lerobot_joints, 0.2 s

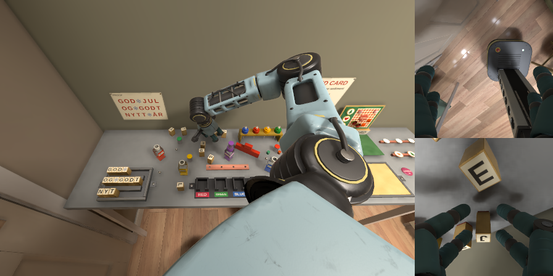R joints 97 67 -126 105 65 -74 40, 434 -422 33, 4 -37 -93, 99 10 0, 30, tips 19 -23 131, 19 23 131, -19 23 131, -19 -23 131. L joints 149 81 -118 141 119 -102 151, 282 258 297, 0 0 -100, 0 -100 0, 112, tips 19 66 131, 19 -66 131, -19 -66 131, -19 66 131. Torso joints 701. Base. Head -46 50. Camera 106 -55 597, 45 -46 -77, -71 -70 0
{"right_j1.pos": 97.3, "right_j2.pos": 67.1, "right_j3.pos": -126.4, "right_j4.pos": 104.8, "right_j5.pos": 65.3, "right_j6.pos": -73.6, "right_j7.pos": 39.9, "right_grip.pos": 27, "right_thumb_x.pos": 18.7, "right_thumb_y.pos": -23.2, "right_thumb_z.pos": 131.2, "right_index_x.pos": 18.6, "right_index_y.pos": 22.7, "right_index_z.pos": 131.0, "right_middle_x.pos": -18.6, "right_middle_y.pos": 23.1, "right_middle_z.pos": 130.7, "right_ring_x.pos": -18.6, "right_ring_y.pos": -23.1, "right_ring_z.pos": 130.9, "left_j1.pos": 149.2, "left_j2.pos": 81.4, "left_j3.pos": -118.4, "left_j4.pos": 141.3, "left_j5.pos": 119.0, "left_j6.pos": -102.4, "left_j7.pos": 151.0, "left_grip.pos": 100, "left_thumb_x.pos": 18.6, "left_thumb_y.pos": 66.1, "left_thumb_z.pos": 131.1, "left_index_x.pos": 18.6, "left_index_y.pos": -66.1, "left_index_z.pos": 131.0, "left_middle_x.pos": -18.6, "left_middle_y.pos": -66.1, "left_middle_z.pos": 131.0, "left_ring_x.pos": -18.6, "left_ring_y.pos": 66.1, "left_ring_z.pos": 131.0, "t1.pos": 701.4, "forward.pos": 0.0, "left.pos": 0.0, "turn_left.pos": 0.0, "pan.pos": -45.5, "tilt.pos": 50.0}

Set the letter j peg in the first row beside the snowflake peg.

{"right_j1.pos": 97.3, "right_j2.pos": 67.2, "right_j3.pos": -126.4, "right_j4.pos": 104.8, "right_j5.pos": 65.3, "right_j6.pos": -73.6, "right_j7.pos": 39.9, "right_grip.pos": 18, "right_thumb_x.pos": 18.7, "right_thumb_y.pos": -18.2, "right_thumb_z.pos": 131.2, "right_index_x.pos": 18.6, "right_index_y.pos": 17.7, "right_index_z.pos": 131.0, "right_middle_x.pos": -18.6, "right_middle_y.pos": 19.1, "right_middle_z.pos": 130.7, "right_ring_x.pos": -18.6, "right_ring_y.pos": -19.1, "right_ring_z.pos": 130.9, "left_j1.pos": 149.2, "left_j2.pos": 81.4, "left_j3.pos": -118.4, "left_j4.pos": 141.3, "left_j5.pos": 119.0, "left_j6.pos": -102.4, "left_j7.pos": 151.0, "left_grip.pos": 100, "left_thumb_x.pos": 18.6, "left_thumb_y.pos": 66.1, "left_thumb_z.pos": 131.1, "left_index_x.pos": 18.6, "left_index_y.pos": -66.1, "left_index_z.pos": 131.0, "left_middle_x.pos": -18.6, "left_middle_y.pos": -66.1, "left_middle_z.pos": 131.0, "left_ring_x.pos": -18.6, "left_ring_y.pos": 66.1, "left_ring_z.pos": 131.0, "t1.pos": 701.4, "forward.pos": 0.1, "left.pos": 0.0, "turn_left.pos": 0.0, "pan.pos": -45.5, "tilt.pos": 50.0}
